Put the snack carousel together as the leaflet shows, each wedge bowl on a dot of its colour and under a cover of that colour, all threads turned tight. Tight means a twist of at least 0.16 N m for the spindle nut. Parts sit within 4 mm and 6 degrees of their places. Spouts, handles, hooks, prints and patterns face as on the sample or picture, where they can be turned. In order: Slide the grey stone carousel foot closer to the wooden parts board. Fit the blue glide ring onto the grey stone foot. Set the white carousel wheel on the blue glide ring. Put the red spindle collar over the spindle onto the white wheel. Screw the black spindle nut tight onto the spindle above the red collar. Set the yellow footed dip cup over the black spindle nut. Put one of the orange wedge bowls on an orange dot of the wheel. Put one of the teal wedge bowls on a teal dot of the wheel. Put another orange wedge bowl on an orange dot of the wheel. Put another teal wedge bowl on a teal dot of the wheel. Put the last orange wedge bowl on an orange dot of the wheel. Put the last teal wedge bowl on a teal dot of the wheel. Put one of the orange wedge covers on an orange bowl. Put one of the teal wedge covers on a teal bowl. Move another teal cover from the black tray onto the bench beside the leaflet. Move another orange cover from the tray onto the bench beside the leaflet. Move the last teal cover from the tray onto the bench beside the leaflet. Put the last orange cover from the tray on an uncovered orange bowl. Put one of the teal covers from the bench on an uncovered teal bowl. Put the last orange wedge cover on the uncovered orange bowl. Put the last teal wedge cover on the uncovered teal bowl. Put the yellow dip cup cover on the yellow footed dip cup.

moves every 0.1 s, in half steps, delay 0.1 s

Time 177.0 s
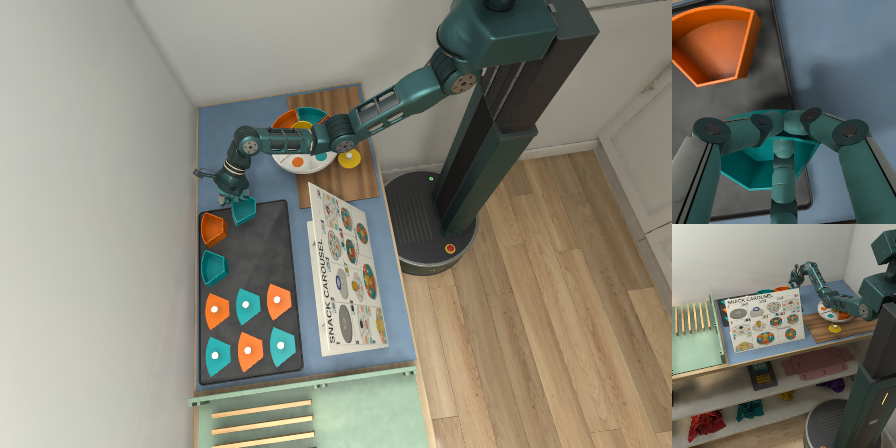C568 R400755379473596497552517584000t500492650i506504651m492505652e486722410

R537472608500490478500i484493489
R537474610500490480500i484493490
R537472610498490479500i484493490
R539472610496492479500i484493490
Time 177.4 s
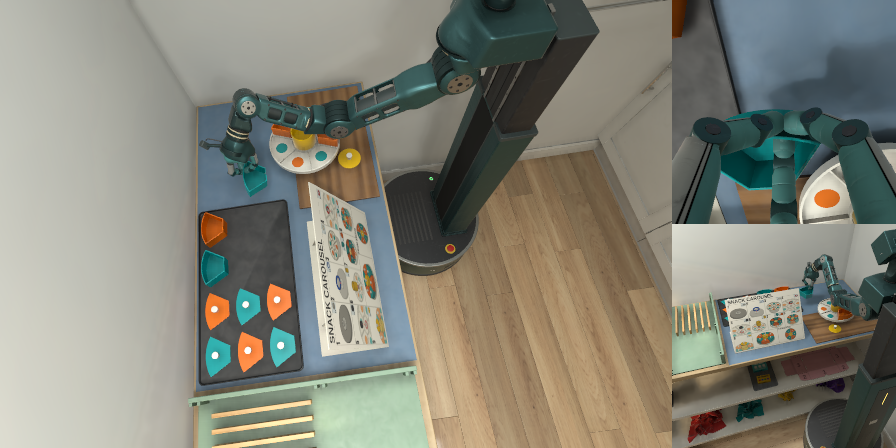C568 R408749402487599496548510587000t500492650i506504650m492505652e484723422

R537474610494492480500i484493490
R537484610493494482500i483494490
R536498605493494482500t499509495i483494490
R530524582495496487500t499509495i483494490m522488485
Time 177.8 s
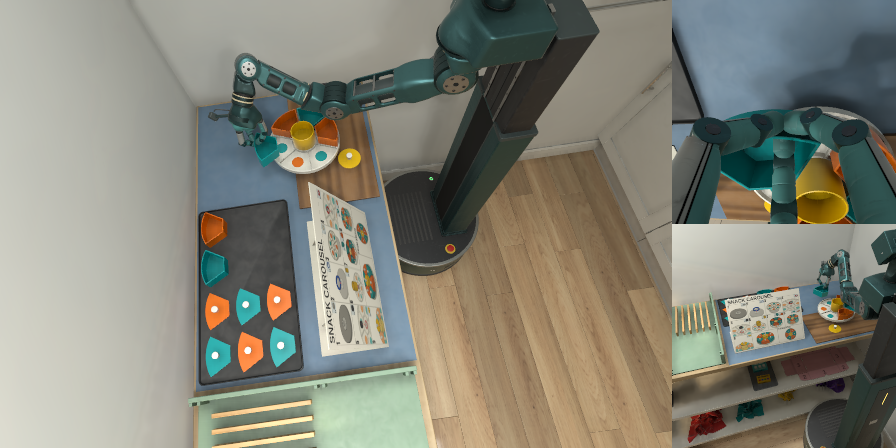C568 R417745424500600491545508589000t500492650i506504651m492505652e482720437

R524546554496498491500t499509495i483494490
R515548526497498495500t499509495i483494490m522488484
R506534509t499509495i483494490
R502516500500500500500t499509495i483495490
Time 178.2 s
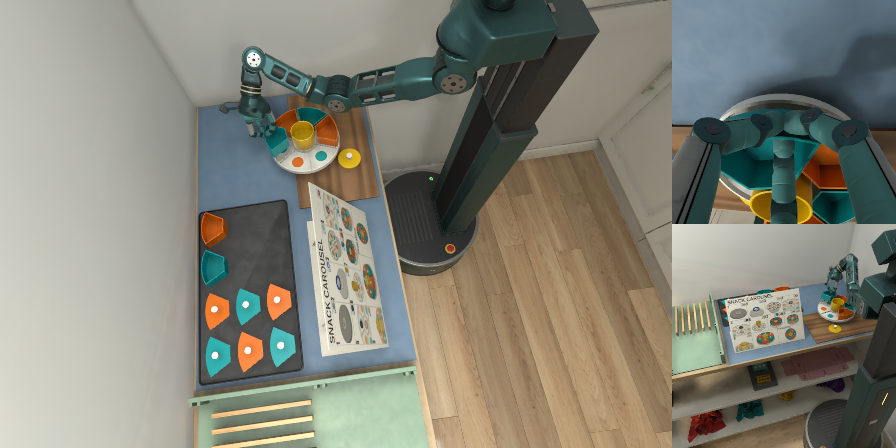C568 R421753434505599488543509590000t500492650i506504651m492505652e485722445

Rt499509495i483495490
Rt499509495i483495490
Rt499509495i483495490m522488484
R500500500t499509495i483495490m522488484
R502506500503500505500t499509495i483496490m522488484
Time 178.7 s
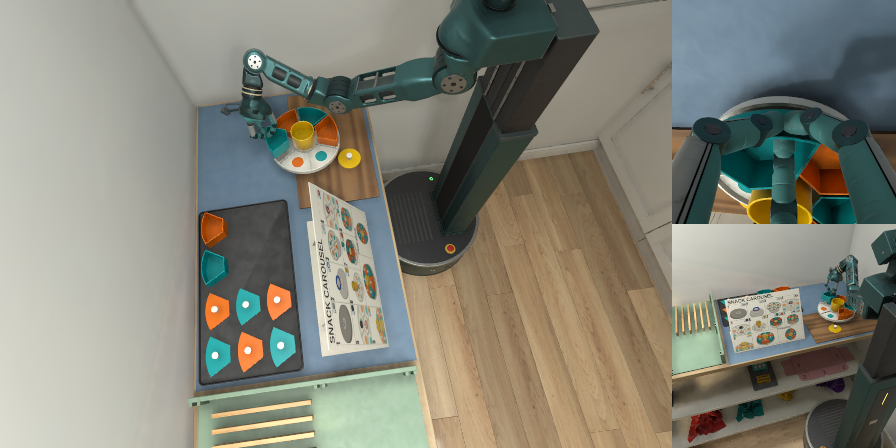C568 R421754434506599488543508590000t500492650i506504651m492505652e485724445

R506512499506500509500t499509495i483496490m523488483
R509512498506500509500t499509495i483496490
R510510500507500507500t499509495i483496490
R510508502t499508495i483496490m522488484
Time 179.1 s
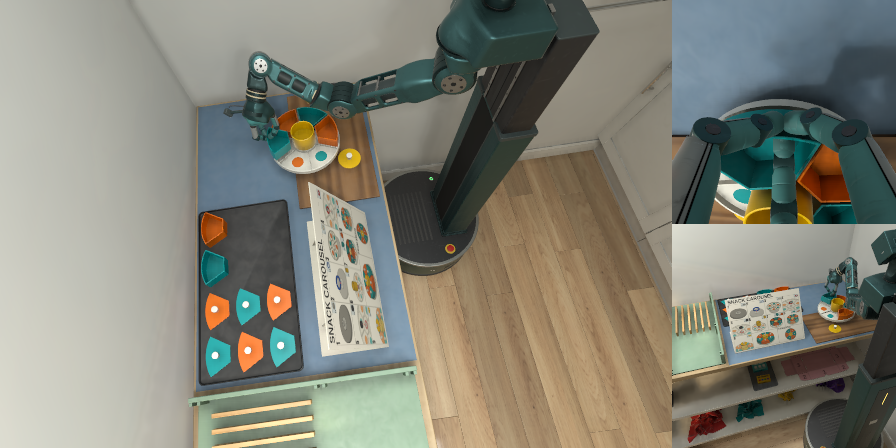C568 R422756434500600492543508590000t500492650i506504651m492505652e488728444

R510504502t499508495i483496490
R505506503500500498500t499508495i483496490m523488483
R500508502501500494500t499508495i483497490
R494512499502500488500t499508496i483497491
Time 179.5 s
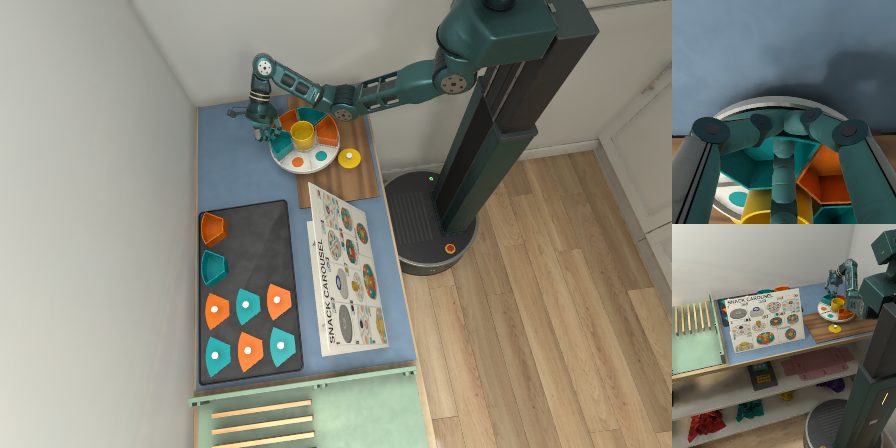C568 R424758435500600493543506590000t500492650i506504651m492505652e490731444

R492512498503500486500t499508496i483497491m522488484
R495510505502506490500t499508496i483497491m522488484
R499504514500514498500t499508496i483497491m523487483
R503500527502526500500t499508496i483497491m523487483
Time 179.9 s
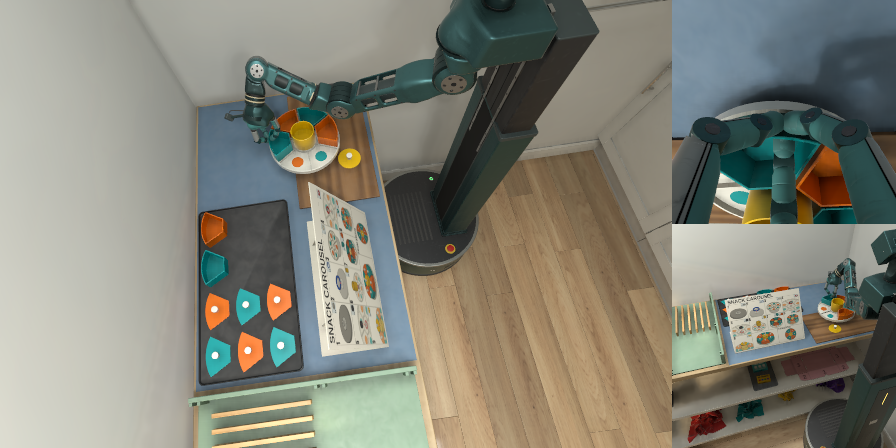C568 R423760435507600495546501589000t500492650i506504651m492505652e487727443

R505498538502536500500t499508496i483497491m523488483
R508498542500540500500t499508496i483497491
R510500541500540500500t499508496i483497491
R514500540500538500500t499508496i483498491m523487483
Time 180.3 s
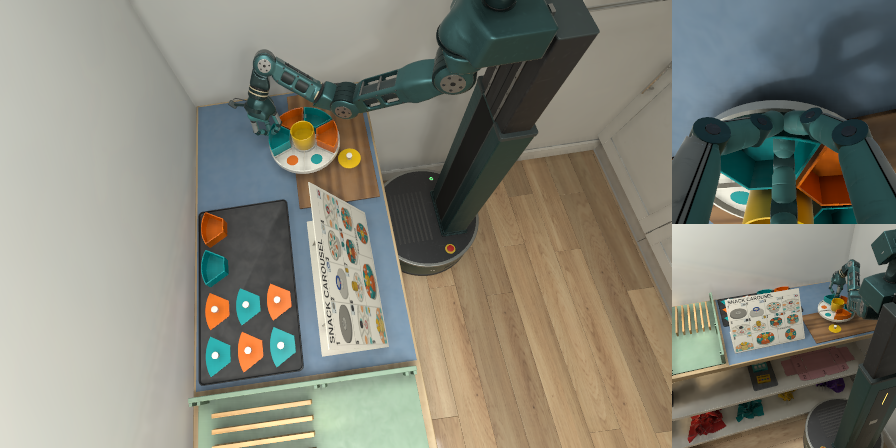C568 R424760443505600493566501575000t500492650i506504651m492505652e490731446

R515500536500538500500t499508496i483498491
R519500537500538500500t499508496i483498491
R521500535502538500500t499508496i483498491
R524500533502540500500t499507496i483498491
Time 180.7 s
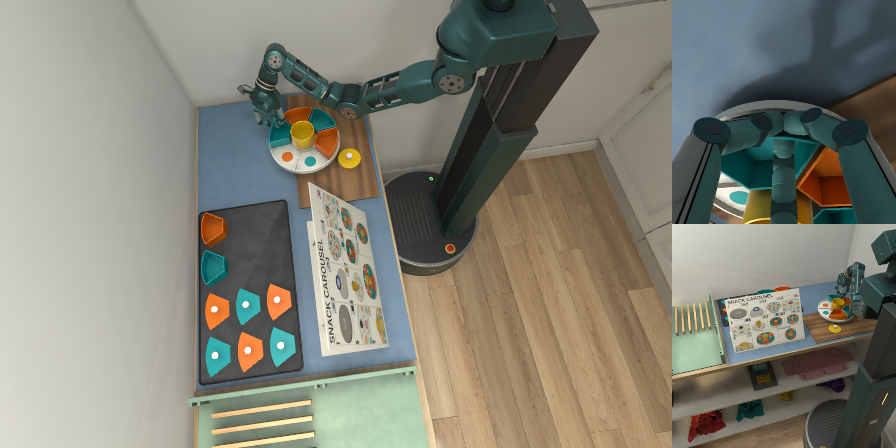C568 R427760451503600492585502553000t500492650i507504651m492505652e494736449

R524500531500538500500t499507496i483498491m523487482
R523498525500534500500t499507496i483498491
R518498520500526498500t498507496i483498491
R512500511500516498500t498507496i483499491
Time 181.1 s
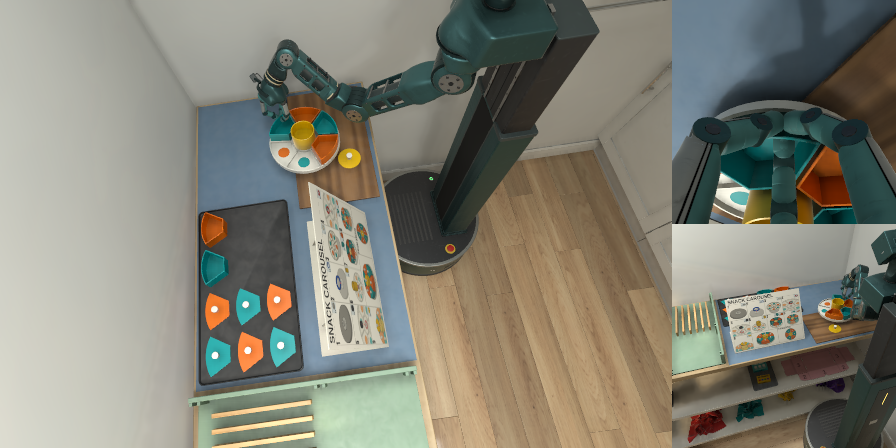C568 R432760457501600492596502530000t500492650i506504651m492505652e499741450

Rt498507496i483499491
R500500500t498507496i483499491
Rt498507496i483499491
Rt499505497i489497494m518490487
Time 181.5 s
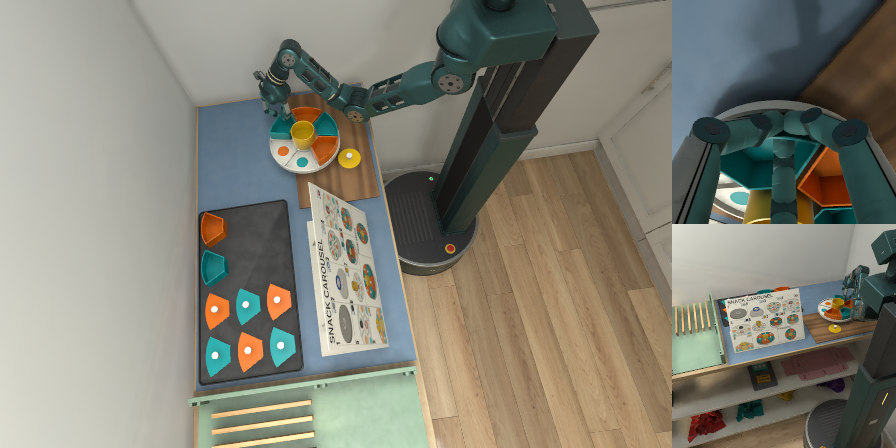C568 R433760458501600492597501525000t500492650i506504651m492505652e500742450

R500500500t500502499i496500498m507496496
R500502500t500499500i501500500m499500500
Rt500499500
Rt500498500i501501500m499501500
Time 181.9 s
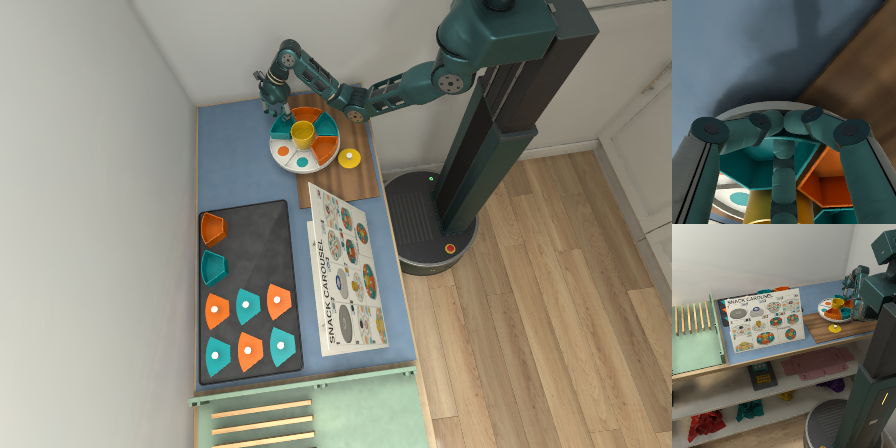C568 R433760458501600492597501525004t500490650i508504651m490506653e500742450

R500498500t500497500i502501500m499501499
R500494500t500494500i506503500m495503499
R500482500t500494501i507504501m495503499
R499468496m496502500
R491450482501496504500t500498502m498501501
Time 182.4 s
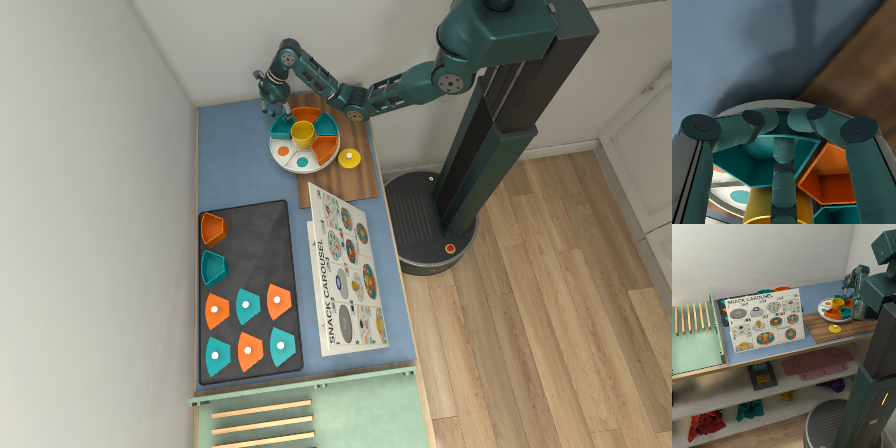C568 R433759458501600492597501525014t500485651i512507651m486508652e499741450

R484440460503490507500t500495502i505503501m496502501
R471454433504482509500t500491501i508505501m493504501
R463482411506478511500
R457502401507478514500
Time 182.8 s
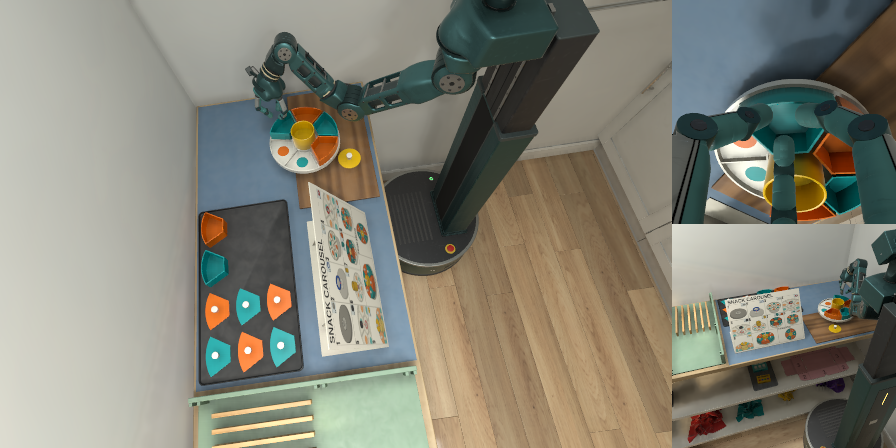C568 R429748450497600494595505532027t500478653i519511652m481511653e494737447

R457510399507478514500
R457514399505478513500
R459514402505478515500
R459514402505478515500
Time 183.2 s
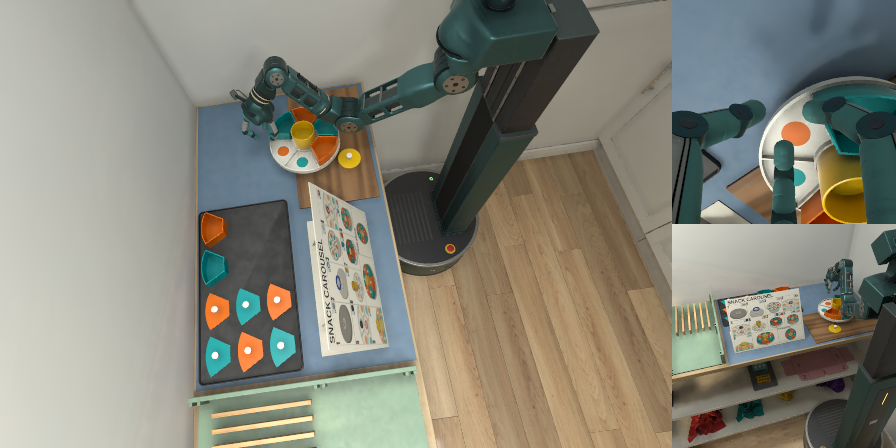C568 R420750429489599498588511547036t500474653i523513653m477513653e493737435

R459514402505480515500
R457512401503480517500
R457512401503480517500
R457512401503482517500
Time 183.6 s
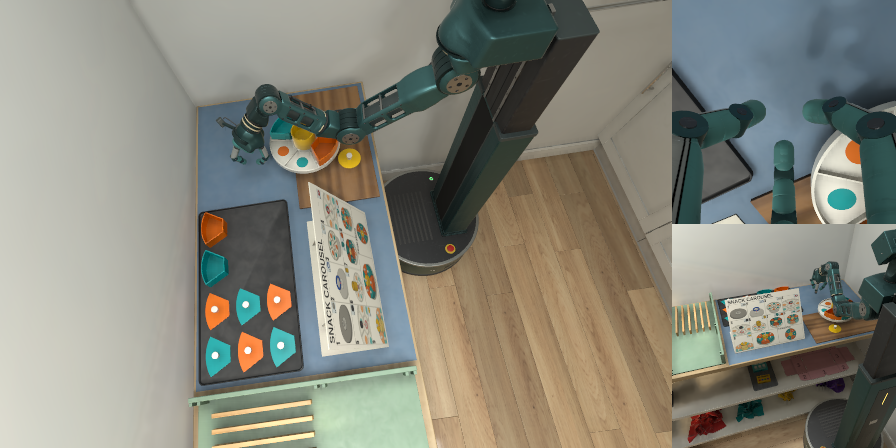C568 R411753409478598499578518560036t500474653i523513653m477513653e492736425

R457512401503484517500
R459512402501484516500
R458512404501484516500
R456514405501484516500
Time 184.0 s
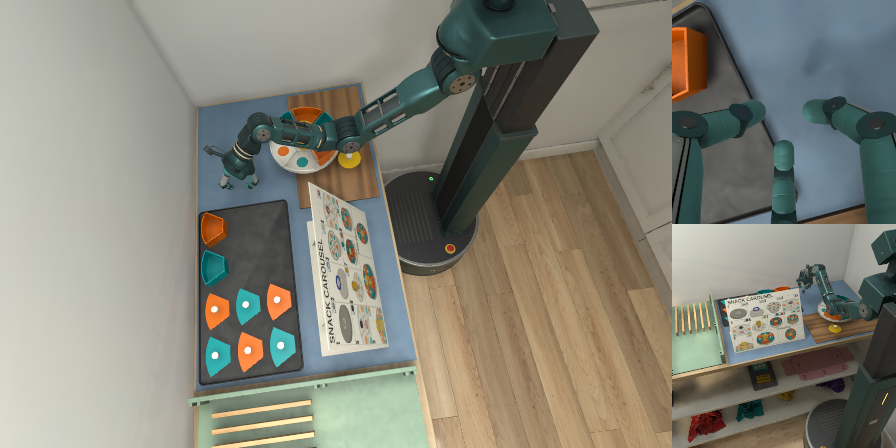C568 R402755388468595498567525570036t500474653i523513653m477513653e491732415

R458516408501484516500
R463520419499488514500
R472524437500492512500
R483526462500494508500
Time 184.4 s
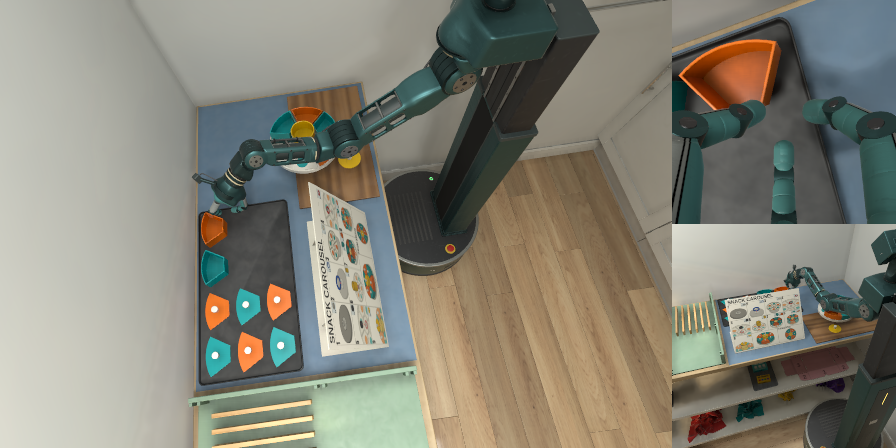C568 R393759369459591495556530577036t500474653i523513653m477513653e488724406

R493522484
R496512497
hold
hold
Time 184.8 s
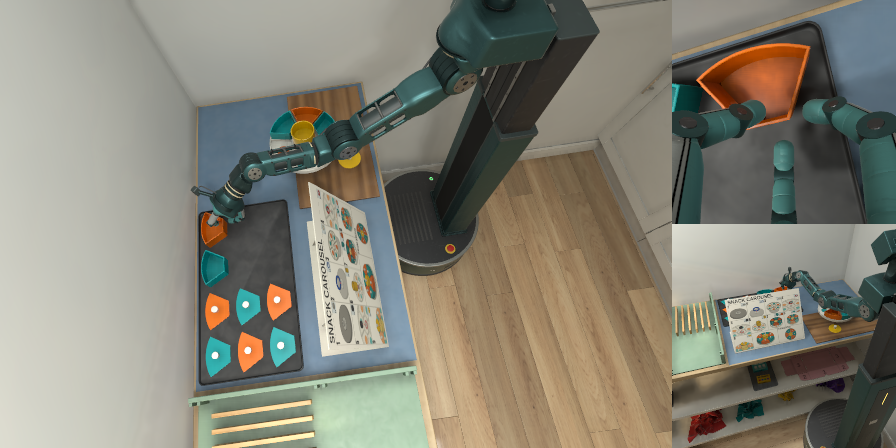C568 R391763363456589494553532578036t500474653i523513653m477513653e488721404

hold
R500514502498500502500
R502528502
R506536501
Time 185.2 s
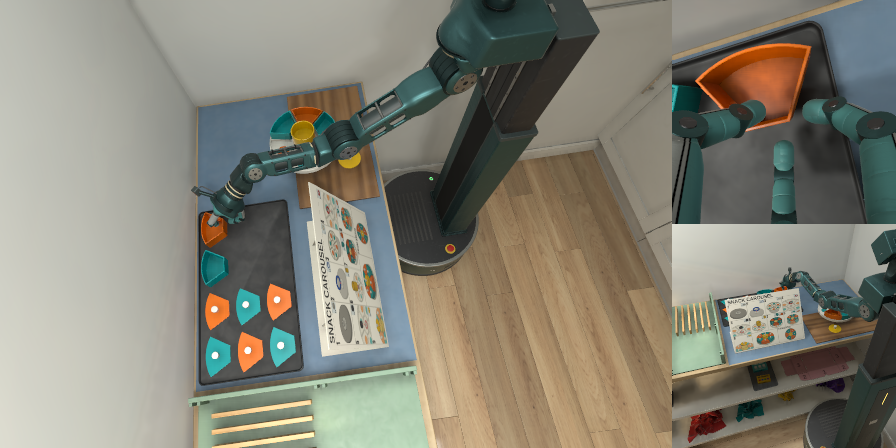C568 R390765364455589493553533578036t500474653i523513653m477513653e488721404

R514530501500500498500
R538520504501500496500
R562506508501500494500
R577500512502500492500
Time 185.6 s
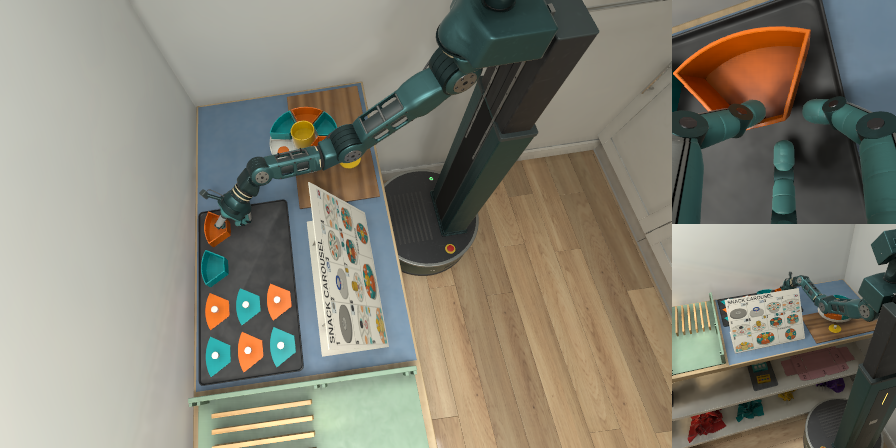C568 R396770364456590493554532578036t500474653i523513653m477513653e491728405

R579498512502500490500
R577500512502500490500
R575500511502500490500
R575500511502500490500
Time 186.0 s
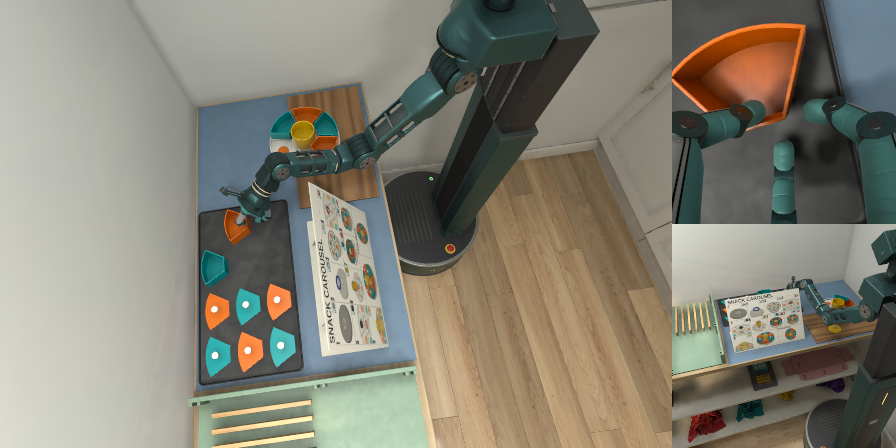C568 R412770367462592494555528578036t500474653i523513653m477513653e501742407

R569498510502500490500
R554498507502500492500
R534500503
R516502501
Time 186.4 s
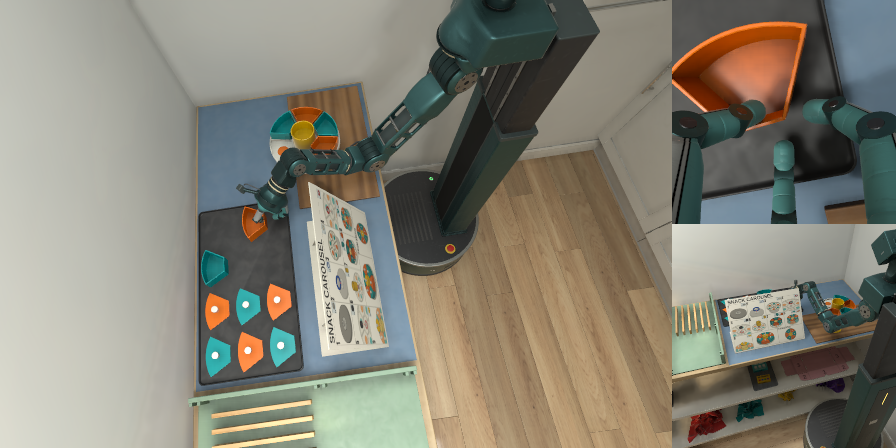C568 R425770369466594495557525579036t500474653i523513653m477513653e508749408

R504500501500500498500
hold
hold
R498488500
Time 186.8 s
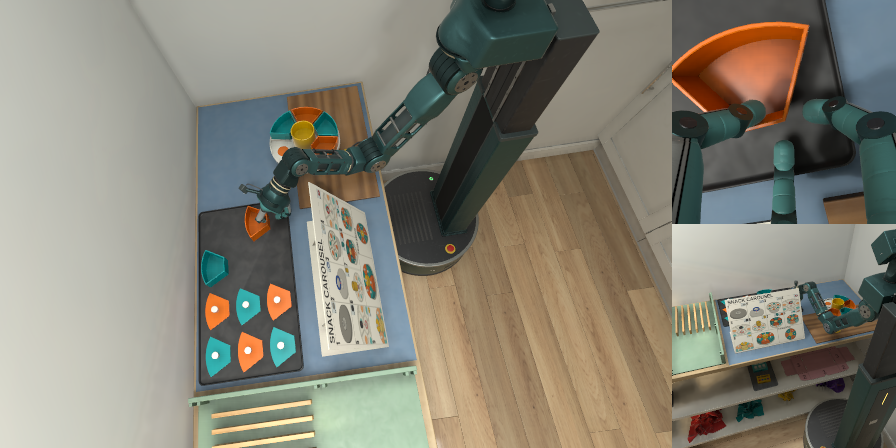C568 R426770369467594495557524579036t500474653i523513653m477513653e509750409

R494474499
R480454498497498495500
R462444498496496489500
R437452499493494482500
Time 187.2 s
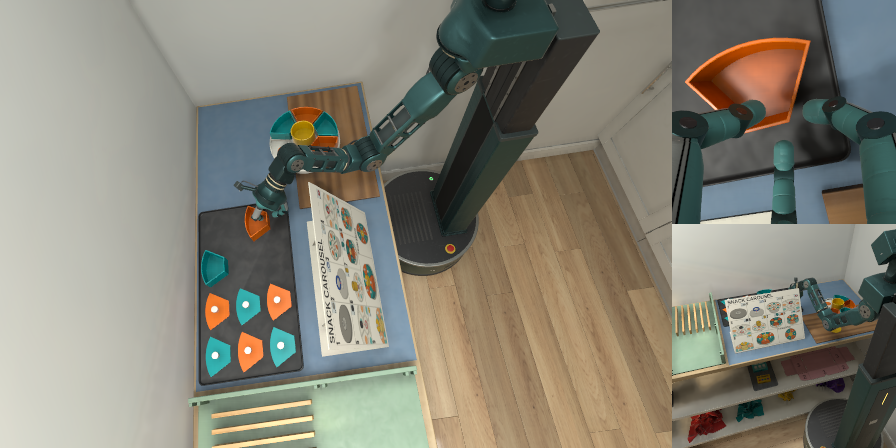C568 R424763368469595493557524579036t500474653i523513653m477513653e506747408

R422472500490492478500t500503500i497498500m503498500
R428492502490492480500t500503499i496498498m505497498
R447508501491494484500t500508497i489494495m511493495
R471518500493496493500t500502499i498499499m503498499
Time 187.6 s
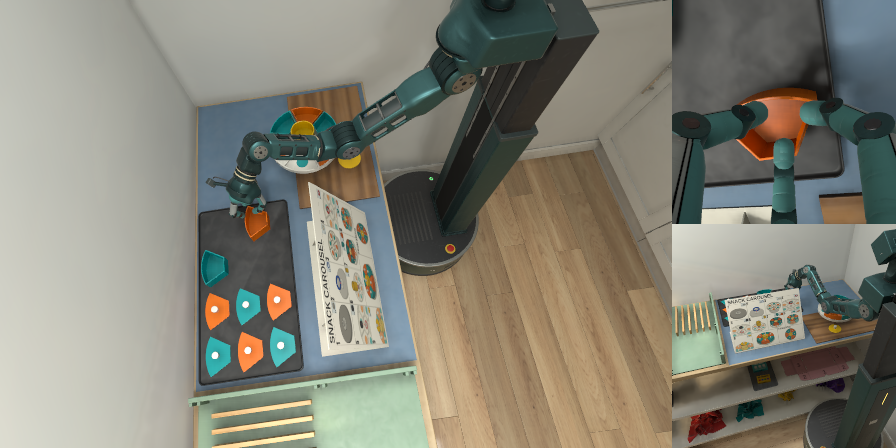C568 R410759368484598487556520581029t500477652i520511652m481511652e490729408

R490518500t500505499i494497498m506497498
R498512500t500498501i503501502m498501501
Rt500497501i504502502m495503502
hold
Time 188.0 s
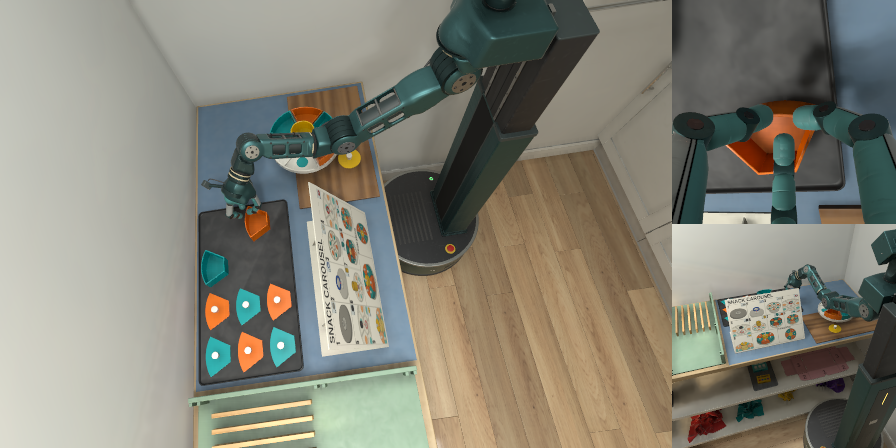C568 R408762368486598485555520581021t500480651i516509651m485508650e487723409

Rt500499501
R500502500
R500508500500502498500
R500518500
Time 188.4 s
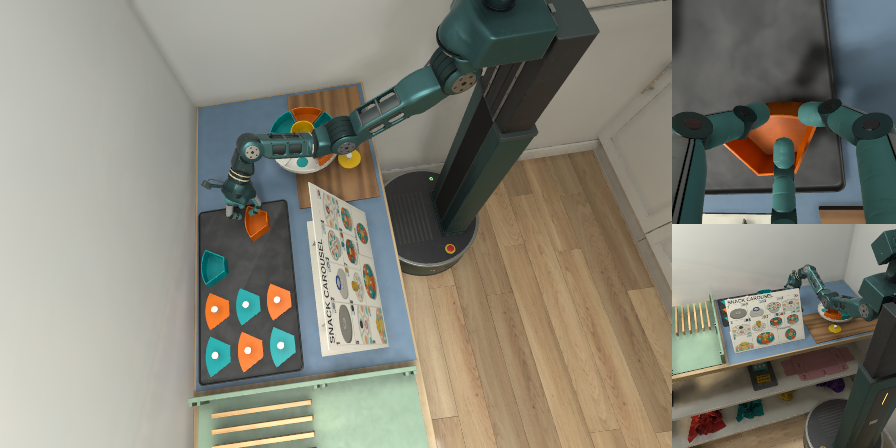C568 R408762368486598485555520581028t500478652i519511652m481511652e487724409

R500524500
R502528500t500503500i499499500m502499500
R500522500t500505500i497498500m504498500
R500516500t500505500
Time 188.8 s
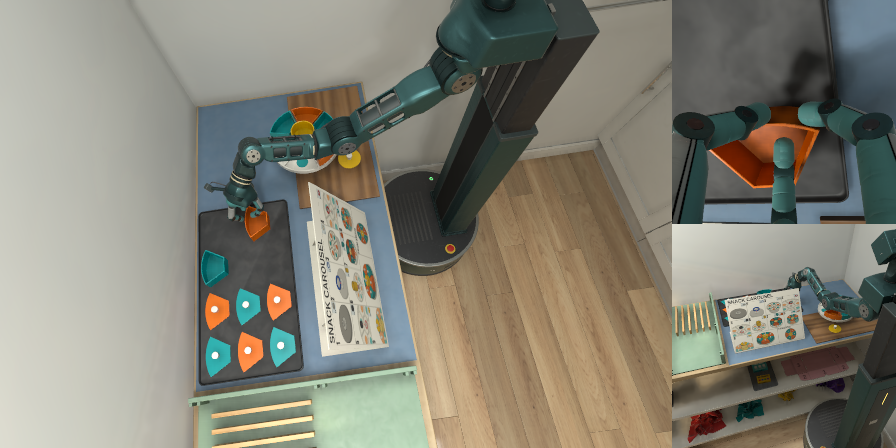C568 R408767368487598485556520580026t500479652i519511652m481511652e487724409

R500508500t500505500i497498500m504498500
Rt500505500i497498500m504498500
Rt500505500i497498500m504498500
Rt500505500i497498500m504498500
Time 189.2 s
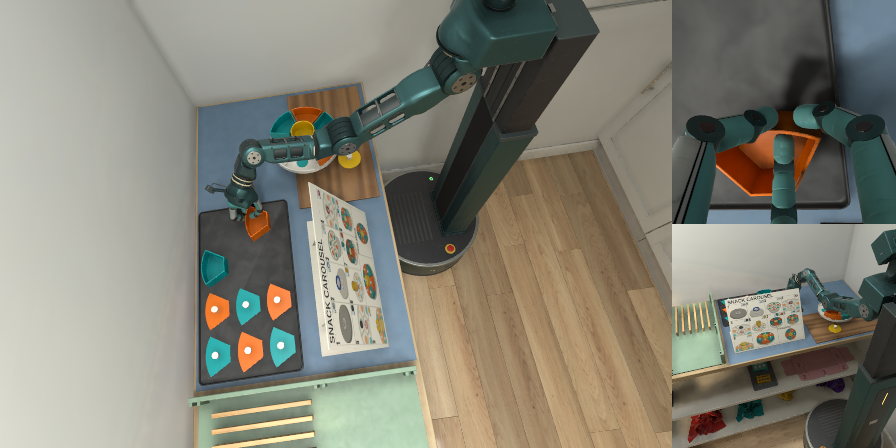C568 R408769368487598485556520580015t500486652i515509652m486508652e488725409

Rt500505500i496498500m504498500
Rt500505500m504498500
Rt500505500i496498500m505497500
Rt500500499i496498501m500500499
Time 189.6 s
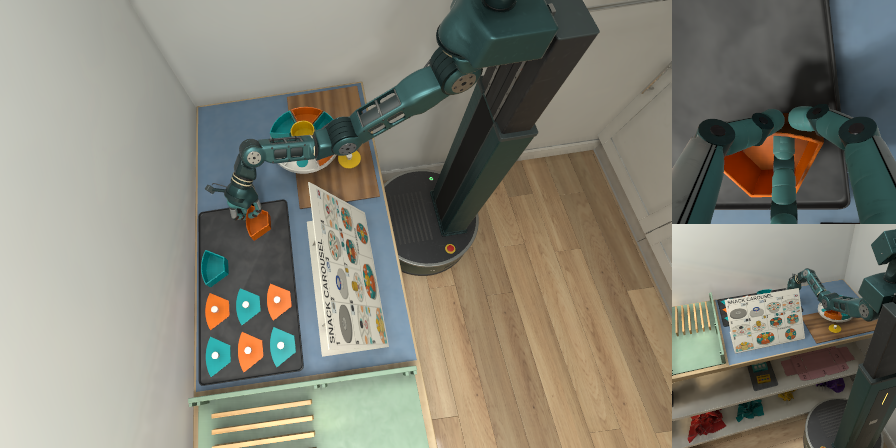C568 R408768368487598485556520580006t500491653i511507652m489506653e488725409

Rt500499499i496498500m500500499
R500502500i495497500
Rt500501499i498499499m502499499
Rt500507497i492495495m509495495
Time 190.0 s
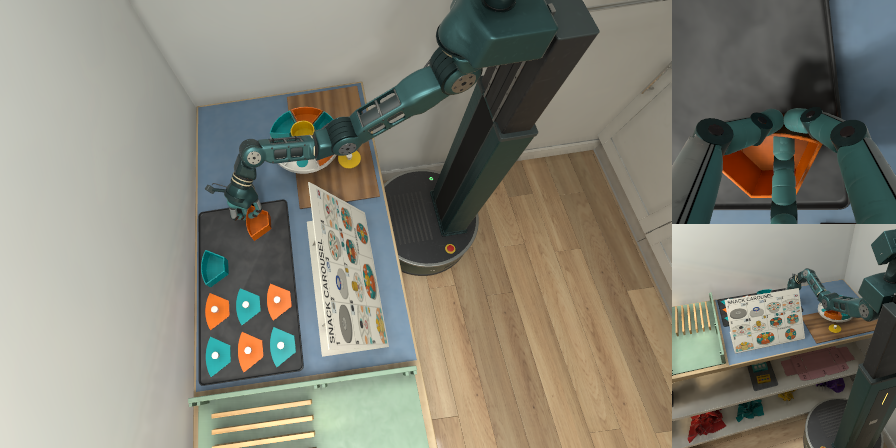C568 R408769368487598485556520580004t500490652i508504653m489507653e488725409

R500492500t500512494i486492490m516491491
R500478500t500514493i483490488m518489489
R502458511500498500500
R506440530501494496500t500509495i487493492m514492492
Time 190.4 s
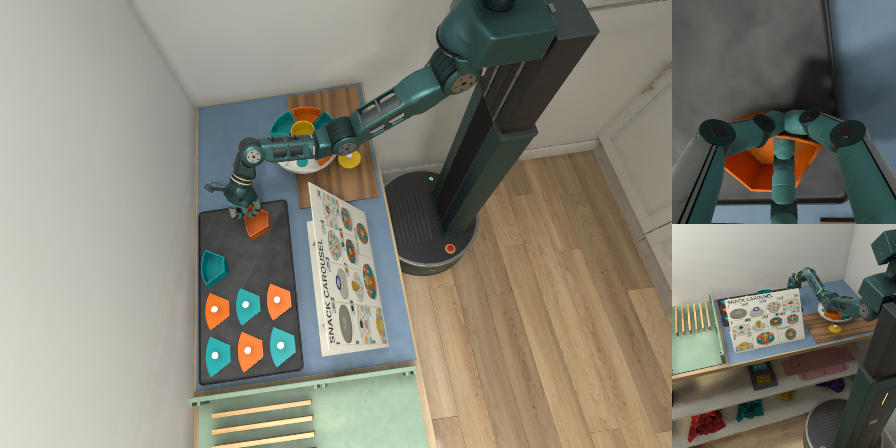C568 R408766368487598485556520580000t500493651i506504652m491505652e488725409

R511436555501488494500t500509495
R515446579500484492500t500510494i486492490m515491490
R519464596500482490500t500512493i484491489m517490489
R520472600500482490500t500513492i482490487m519489487
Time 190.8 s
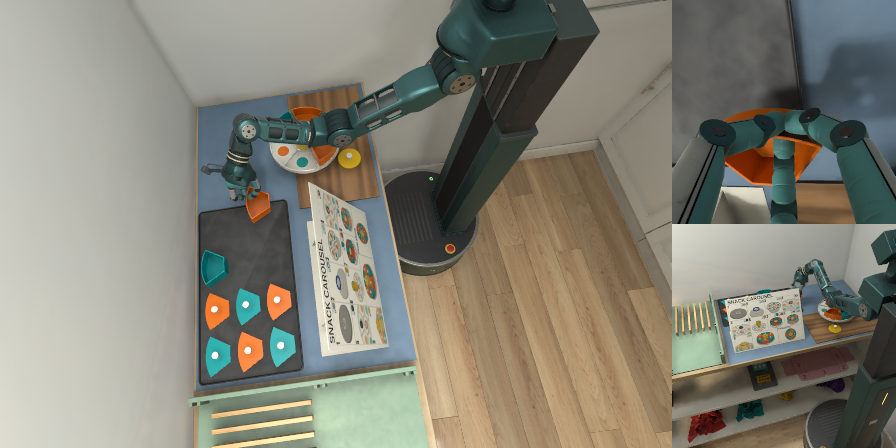C568 R410754381492598484549517585000t500493651i506504652m490506652e485723415

R522474600498480491500t500514492
R522474600496480491500m520489487
R520476602496482491500
R520476602496484491500
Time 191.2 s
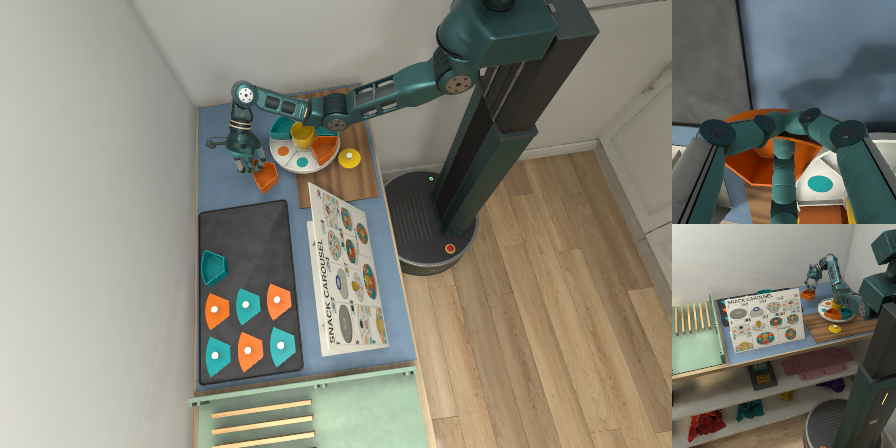C568 R415749402500598482538517591000t500494651i506504652m491505652e483721428

R520484600494484491500
R523494599491484492500
R522514584493488493500
R516534560495492495500t500511493i484491489m517491489
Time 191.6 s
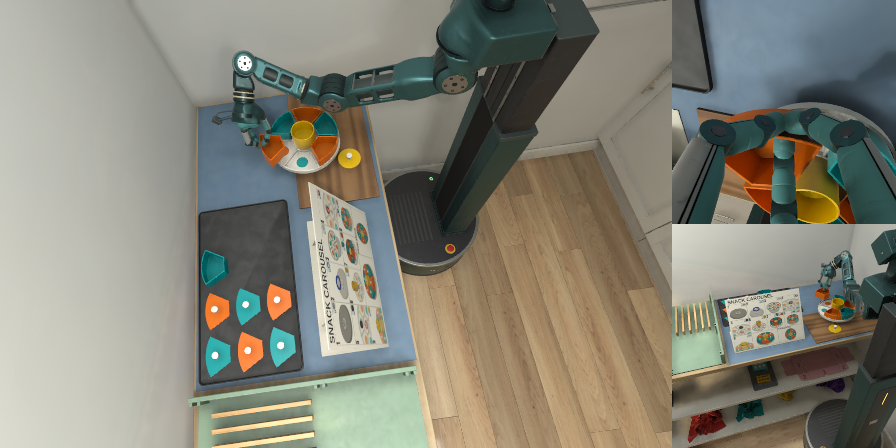C568 R420747423508597477529519594000t500494651i506504652m491505652e482716441

R512542533496494497500t500509495i487493491m514492491
R507536514
R504520503
Ri487493492
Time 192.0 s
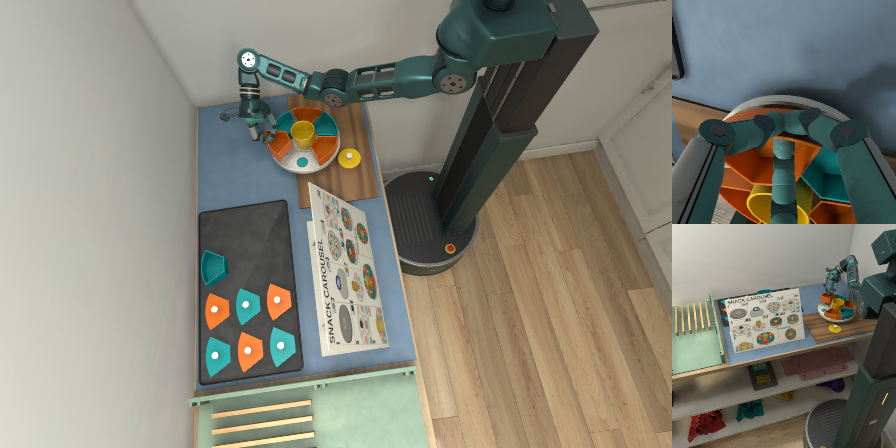C568 R422754429510596476526521594000t500493651i506504651m491505652e483718447

R500502500
hold
hold
R502504498504500503500
R507508497505502507500
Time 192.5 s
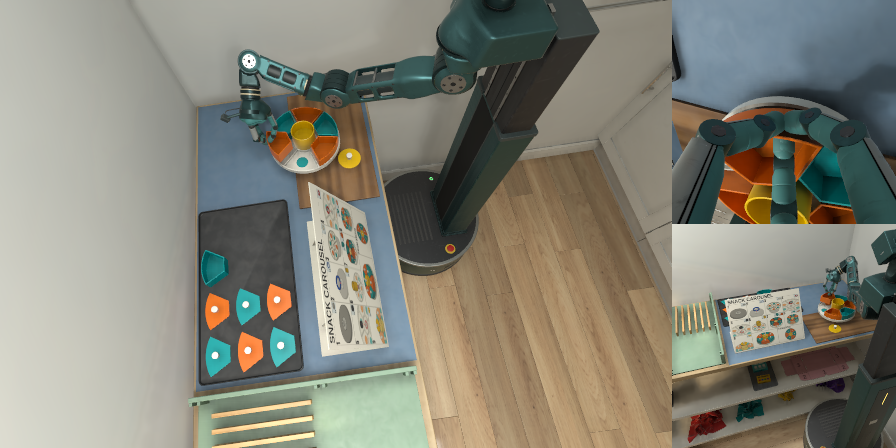C568 R422755429510596476526521594000t500493651i506504652m491505652e483718447

R509510498507502507500
R507508497505500505500
R508506502
R507504504
